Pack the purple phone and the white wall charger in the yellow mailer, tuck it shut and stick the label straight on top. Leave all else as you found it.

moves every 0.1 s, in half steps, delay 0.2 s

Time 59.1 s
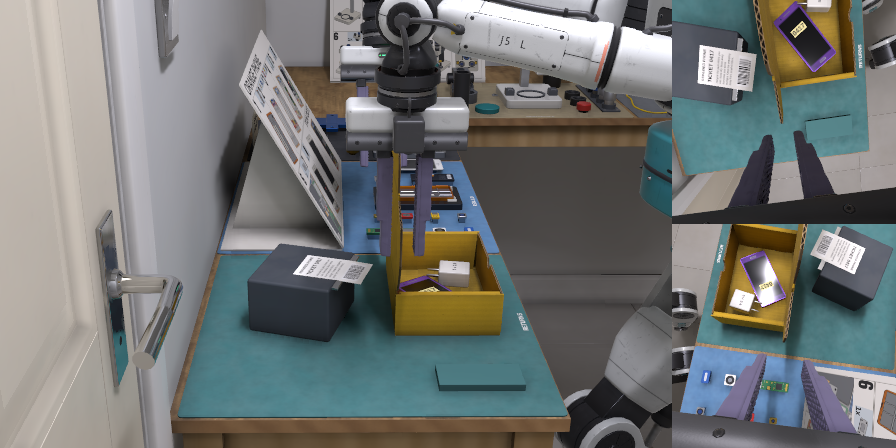C523 R515608561500594466400500499046e558552645 L517605478500600500600500501026e590550466

R479500479500496500500 L487500477498496500500 B488500484
R479500475500496502500 L489500473 B488500485
R483500473500496502500 L493498474500496500500 B490500488
R487500475500496500500e489490473 L499500474500494500500 B494500492
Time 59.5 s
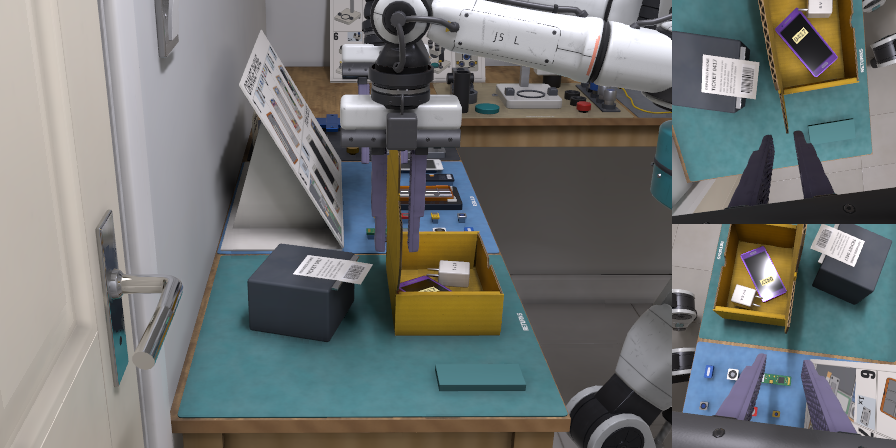C523 R516608565500594465400500501046e564552646 L516605482500600500600500499026e590550476

R493500478500496500500e491494480 L505502478
R497500482500496500500e493496484 L507502480500496500500
R501502484e496498490 L507500484
R498500490 L506500492
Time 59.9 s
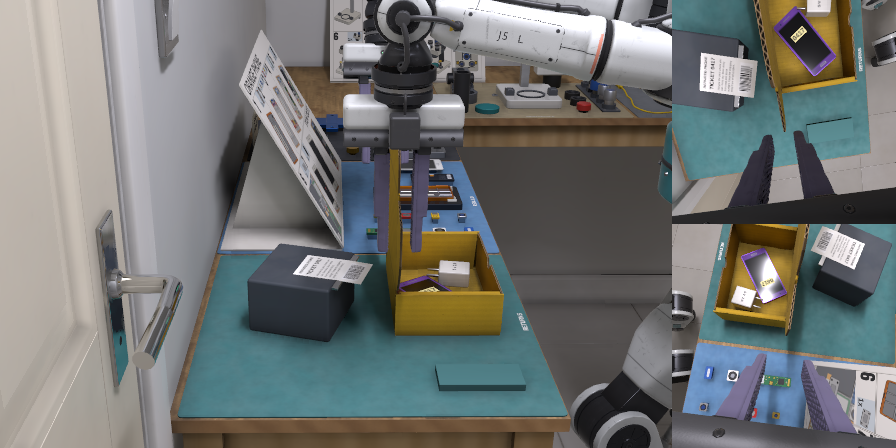C523 R516608562500594466400500499046e565551642 L517605479500600500600500501026e591550474

hold
hold
hold
R501504488500500500480 L499504512
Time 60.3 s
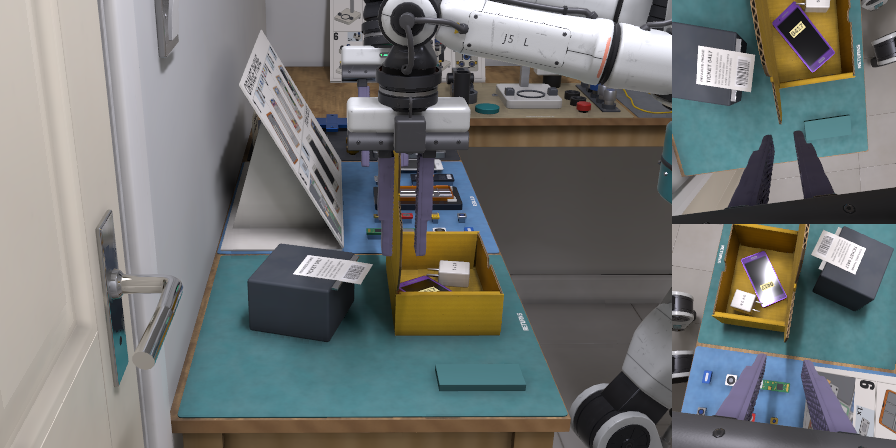C523 R516608561500594465400500499046e564551641 L518605478500600500600500502026e591550471

R501508476 L499508526
R501512470 L498512534
R502512468 L498514536
R501512470 L498512536
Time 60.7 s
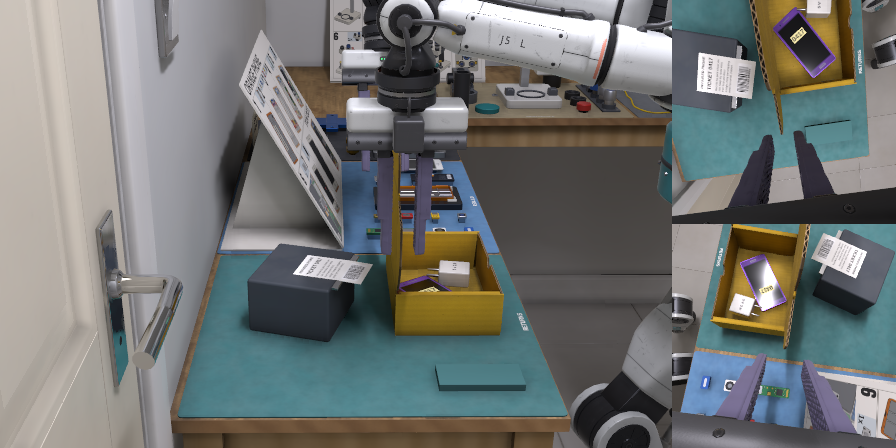C523 R516610556501594465400500499045e563551638 L518606482500600500600500501026e591551473

R501510474 L499510530
R499506486 L499506516
hold
hold
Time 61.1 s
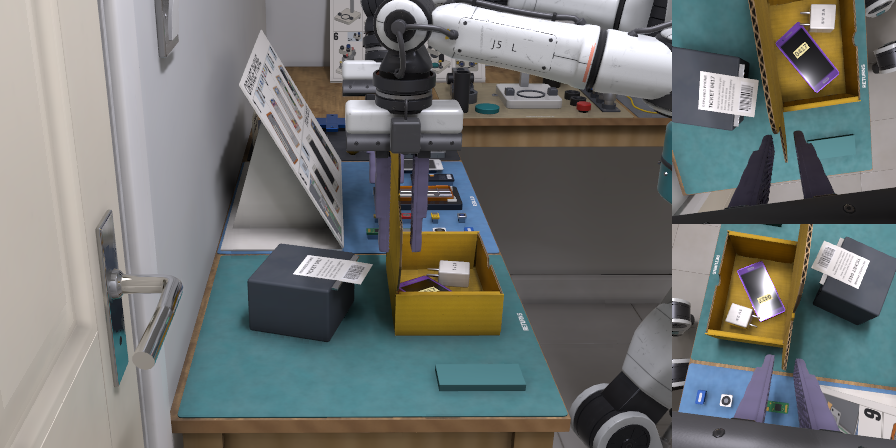C523 R516612551501594466400500499026e561552634 L517609488500600500600500501026e590552475

hold
R500500500500500500474 L500500500500498500474
hold
hold
hold
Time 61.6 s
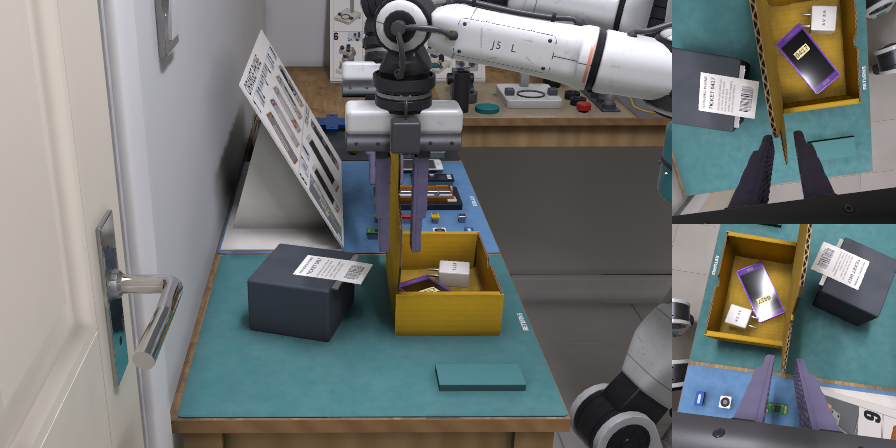C523 R516612551500594466400500499025e561552634 L517609489500600500600500502014e590552475

hold
hold
R502498500500504502500 L502500500500496500500
R504498500500512502500 L504500500500488502500
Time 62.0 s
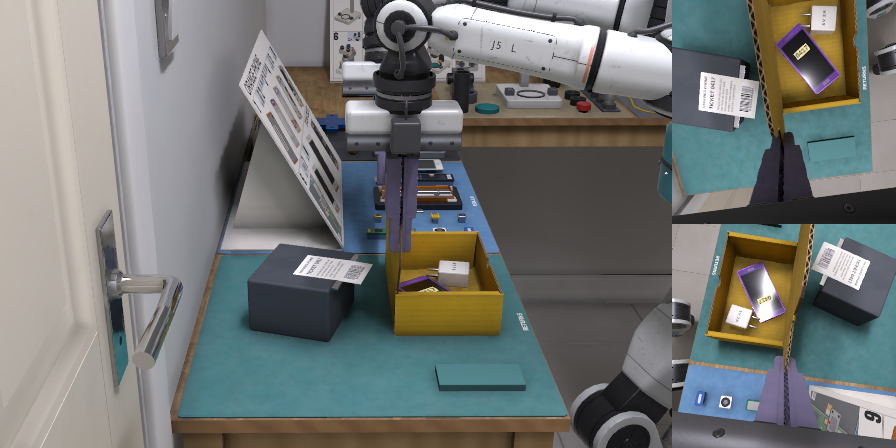C523 R516612551501594466400500499002e561552634 L517609489500600500600500502002e590552475

R508500498500522502500 L508500500500478502500
R514500499500530502500 L512500501500470502500
R516500499500536502500 L514500503500464502500
R516500497500538502500 L514500503500462502500
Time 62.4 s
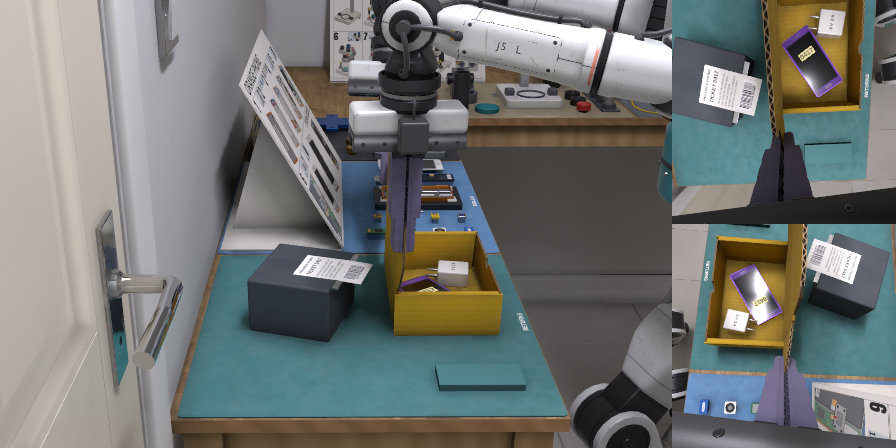C523 R518612551494594466401499514002e563551637 L519609489498600500598502518002e592553469

R516500495500538502500 L514500505502462502500e511496475
R516500495500538504500 L514500505502462502500
R514502495498538504500 L514500507502462504500
R514502493498538504500 L514502507502462504500
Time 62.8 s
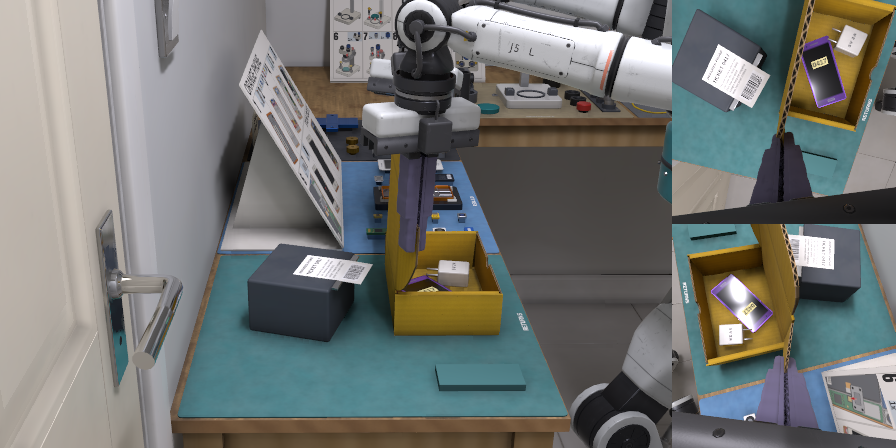C523 R522612550482593469409496542002e564548640 L522609489496600500589504545002e594552463

R514502491498538504500e501478488 L514502507504462504500
R514502491498538506500 L514502509504462504500
R514502491498536506500 L513502511504462506500
R512504491498536506500 L513504511504462506500
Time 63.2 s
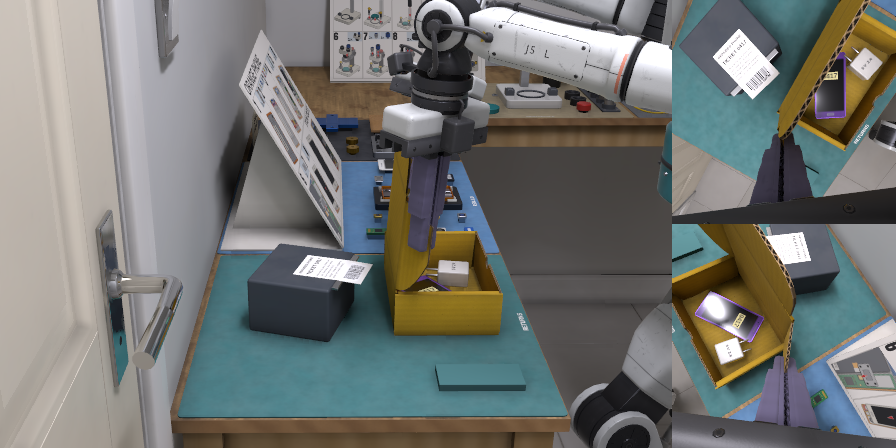C523 R525612549469591474426494567002e565544639 L525609491491600500572507569002e597554457

R513504489496538506500 L512504511506462506500e509498482
R513504489496538506500 L512504511506464506500
R513504489496536508500 L512504511506464508500
R511506488496536508500 L512506511506462508500
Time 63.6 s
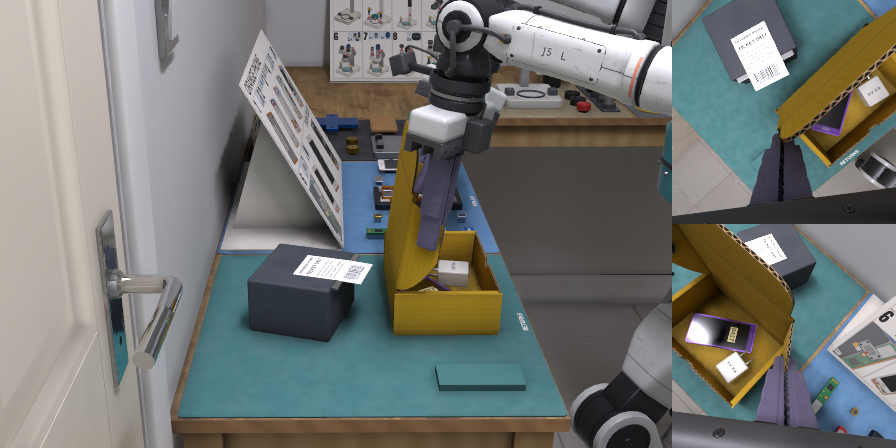C523 R527613546457589481448493585002e563542633 L527610493486599500550508587002e600554453

R511506487494536508500 L512506511508464508500
R511506487494536508500 L512506511508464508500
R509506486492536510500 L511506513508466510500
R509508488491534512500 L509508512509466512500
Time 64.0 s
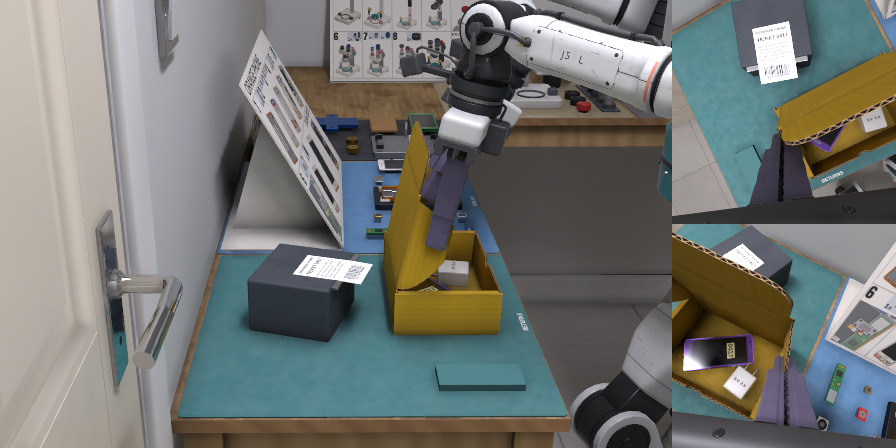C523 R530614544447584490473495596002e561541624 L530611495478598499523506597002e602555449

R509510488491532514500 L510510510509468516500e519504477
R509510488491530518500e497506444 L510510508509470518500
R510514490493524522500e497504446 L512514507509476522500
R512518495495516528500 L516518505507486530500
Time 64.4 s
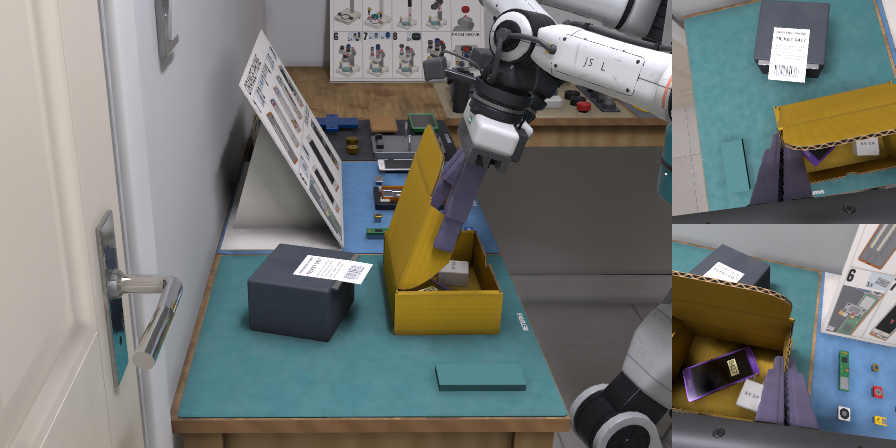C523 R532616541436577499498500600002e560543612 L532612498466594499498501600002e606556444

R514522497496508534500 L518522503504492534500
R512522499498504536500 L516524501502496536500
R510520500498502532500 L514522501500498532500
R508516500499500524500 L510518500501500524500
